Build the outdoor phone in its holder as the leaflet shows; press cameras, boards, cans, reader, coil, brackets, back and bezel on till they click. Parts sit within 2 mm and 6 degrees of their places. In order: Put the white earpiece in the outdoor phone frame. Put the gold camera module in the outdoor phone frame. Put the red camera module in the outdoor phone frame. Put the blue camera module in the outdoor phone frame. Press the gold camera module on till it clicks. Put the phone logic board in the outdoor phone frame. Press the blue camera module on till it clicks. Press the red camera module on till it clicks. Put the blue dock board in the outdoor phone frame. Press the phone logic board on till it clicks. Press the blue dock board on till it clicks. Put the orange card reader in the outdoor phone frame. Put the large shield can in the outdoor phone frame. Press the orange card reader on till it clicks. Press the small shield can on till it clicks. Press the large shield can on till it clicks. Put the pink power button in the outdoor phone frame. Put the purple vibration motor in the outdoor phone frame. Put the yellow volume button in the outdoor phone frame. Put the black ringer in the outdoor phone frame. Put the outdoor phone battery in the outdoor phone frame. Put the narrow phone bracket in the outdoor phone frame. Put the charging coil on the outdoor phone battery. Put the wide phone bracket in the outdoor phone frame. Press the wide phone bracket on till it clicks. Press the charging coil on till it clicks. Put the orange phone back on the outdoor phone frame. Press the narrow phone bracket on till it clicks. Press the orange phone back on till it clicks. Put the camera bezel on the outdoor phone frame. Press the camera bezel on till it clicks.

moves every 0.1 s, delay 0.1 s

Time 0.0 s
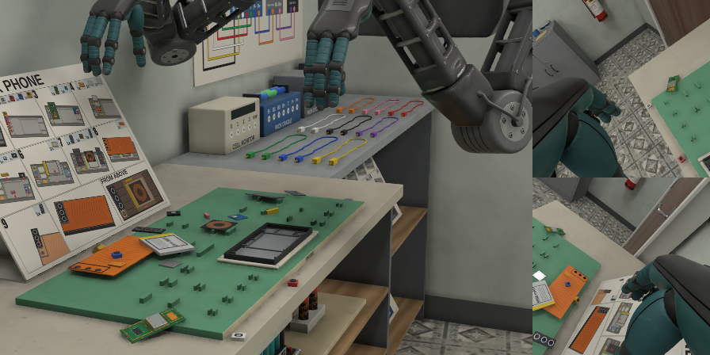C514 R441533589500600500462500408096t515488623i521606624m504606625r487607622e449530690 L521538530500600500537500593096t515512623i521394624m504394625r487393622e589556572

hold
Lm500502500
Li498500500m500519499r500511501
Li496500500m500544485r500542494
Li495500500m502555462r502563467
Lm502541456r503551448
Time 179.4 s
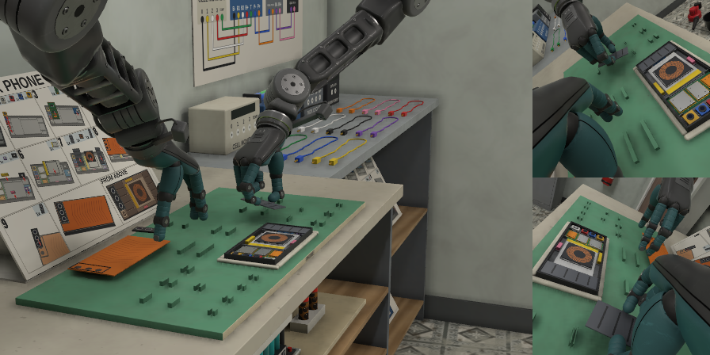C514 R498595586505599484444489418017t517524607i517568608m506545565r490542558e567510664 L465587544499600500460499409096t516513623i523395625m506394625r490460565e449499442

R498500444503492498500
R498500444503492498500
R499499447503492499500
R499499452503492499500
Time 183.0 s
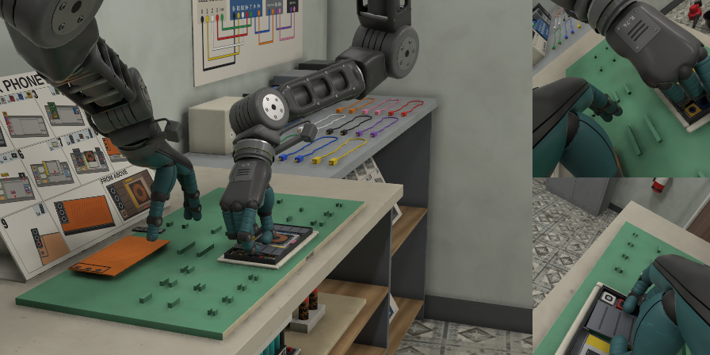C514 R497599544514599492462499408017t516524607i517568608m506545565r490542558e555532636 L464587544499600500460499409096t516513623i523395625m506394625r490460565e449499442

R500501500
hold
hold
Rt501503498
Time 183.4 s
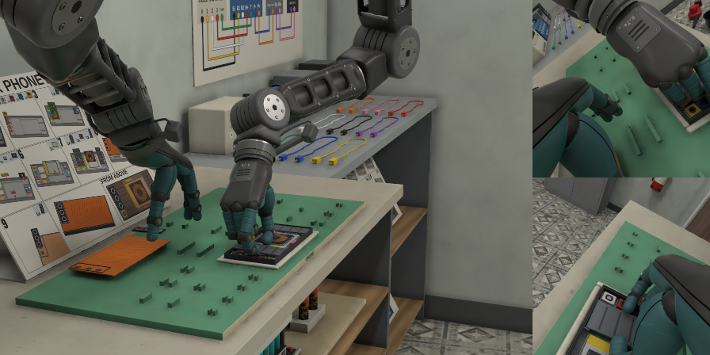C514 R497599544514599492461499408017t516524607i517568608m506545565r490542558e555532636 L464587544499600500460499409096t516513623i523395625m506394625r490460565e449499442

hold
hold
Rt500502499i501497499
Rt499500500i500499500
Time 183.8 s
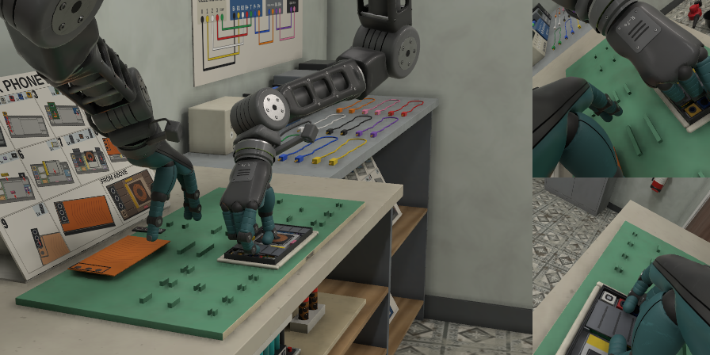C514 R497599544514599492461499408017t517524607i517568608m506545565r490542558e555532636 L464587544499600500460499409096t516513623i523395625m506394625r490460565e449499442

Rt499498500i500502500
Rt499496500i499503500
Rt499497500i499504500
Rt500499500m500499505r500499504
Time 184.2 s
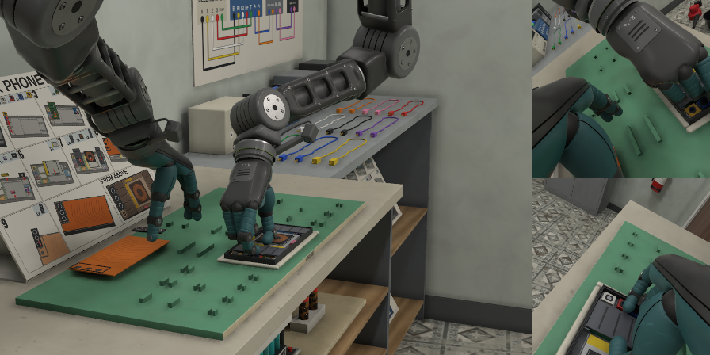C514 R497599544514599492461499408020t516522607i517570608m506545565r490542558e555532636 L464587544499600500460499409096t516513623i523395625m506394625r490460565e449499442

R500499500t501501500m500499507r500499505
R500496500i500500499m500499507r500498506
R500490502m500500505r500499504
R499481506r500499503
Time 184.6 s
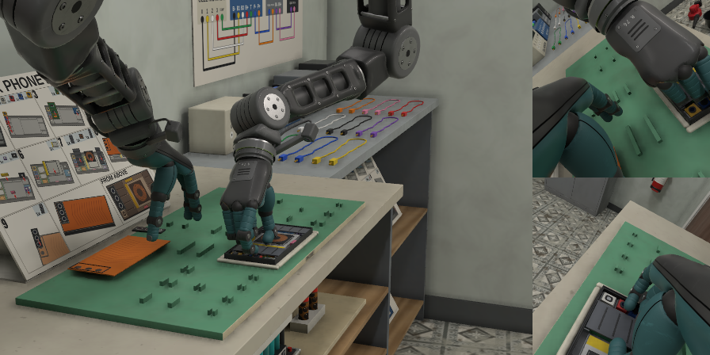C514 R497598544514599492461499408021t517522607i517572608m506543572r490540563e555532636 L464587544499600500460499409096t516513623i523395625m506394625r490460565e449499442

R498480508
R498488506
R499496502
hold
